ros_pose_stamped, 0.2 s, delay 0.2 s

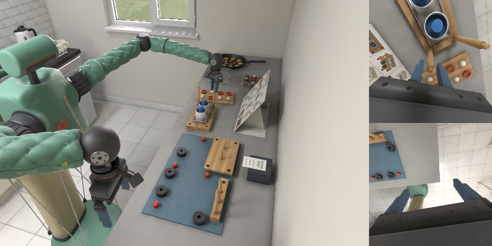R 653 -486 1312, 0 0 -100, 0 -100 0, 110. L 792 653 1036, 0 0 -100, -71 71 0, 32. Base. Camera 935 -865 1900, -18 78 -60, 98 21 -3
right_pose: {position: {x: 0.6530, y: -0.4864, z: 1.3124}, orientation: {x: 1.000, y: 0.000, z: -0.001, w: 0.000}}
right_gripper: {position: 0.1100}
left_pose: {position: {x: 0.7924, y: 0.6526, z: 1.0362}, orientation: {x: -0.382, y: 0.924, z: 0.000, w: 0.000}}
left_gripper: {position: 0.0317}
base: {forward: 0.0000, left: 0.0000, turn_left: 0.000}

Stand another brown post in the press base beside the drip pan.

right_pose: {position: {x: 0.6529, y: -0.4863, z: 1.3124}, orientation: {x: 1.000, y: 0.000, z: -0.001, w: 0.000}}
left_pose: {position: {x: 0.7976, y: 0.6202, z: 1.0821}, orientation: {x: -0.382, y: 0.924, z: 0.001, w: -0.001}}
